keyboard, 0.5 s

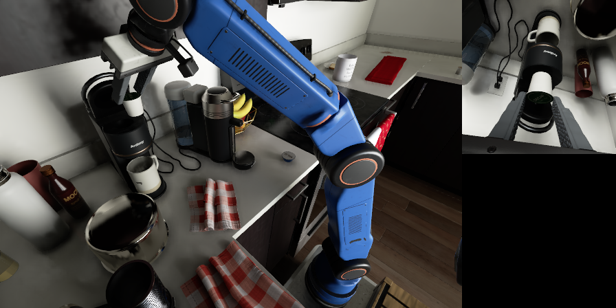R -246 195 474, -58 71 39, -55 0 -83, 48. Camera 574, -2 63 77, 100 4 0

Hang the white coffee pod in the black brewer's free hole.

> a15 f11 w8 x3
